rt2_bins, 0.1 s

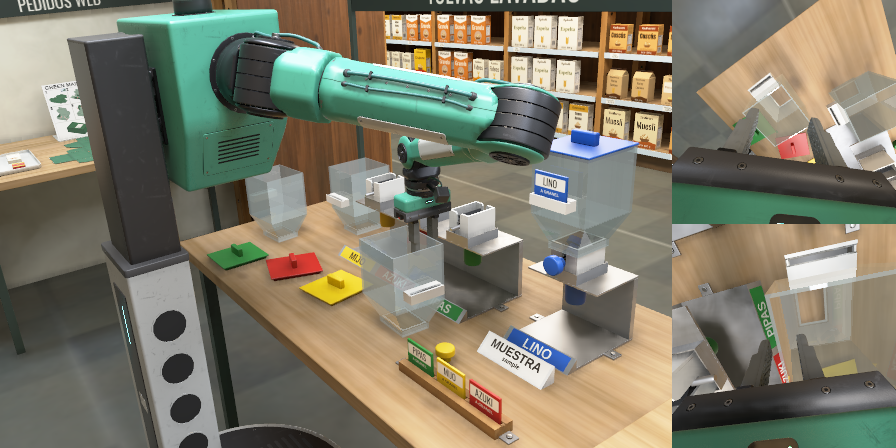R 388 -238 167, 0 1 -100, -100 8 0, 30. L 428 473 361, 1 0 -100, 73 -68 1, 60. Base. Camera -396 -1209 710, 48 80 -36, 84 -53 -8

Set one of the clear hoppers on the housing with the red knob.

0 128 128 128 128 128 128 254 128 128 128 128 128 128 117 128 128 128
